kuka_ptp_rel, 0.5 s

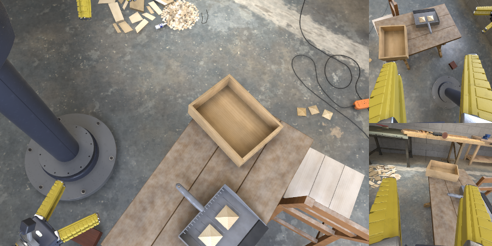R joints 1 39 14 114 -95 84 -80, 484 -302 1031, 38 90 -19, 92 -39 1, 110. L joints 82 49 -42 143 -127 110 24, 436 148 1259, 48 -48 -73, -57 -81 15, 110. Camera 774 -370 1926, -9 38 -92, 96 29 2

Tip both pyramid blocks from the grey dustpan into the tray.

R: PTP_REL {A1 15.54, A2 -2.61, A3 -20.87, A4 2.76, A5 -30.78, A6 1.98, A7 46.23}
R: GRIP(102.1)
L: PTP_REL {A1 0.03, A2 -0.05, A3 -0.05, A4 -0.02, A5 -0.04, A6 0.02, A7 0.01}
